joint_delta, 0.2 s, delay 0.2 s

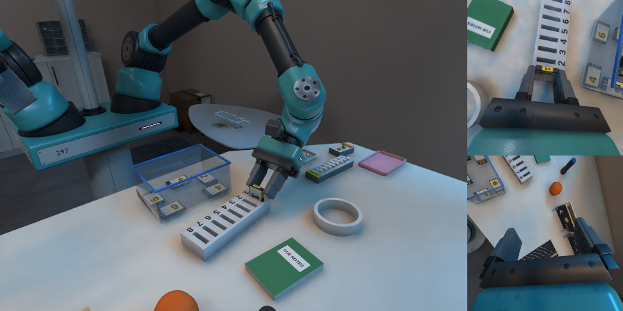R joints -3 16 115 -1 16 103, 600 -275 300, 54 31 -78, 83 -35 44, 94. L joints -1 61 74 40 49 67, 721 77 48, 6 -76 -65, -100 -7 0, 34. Camera 1059 -303 383, -66 60 -45, 68 73 -3

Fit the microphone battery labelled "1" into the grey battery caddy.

L500501500501500499512
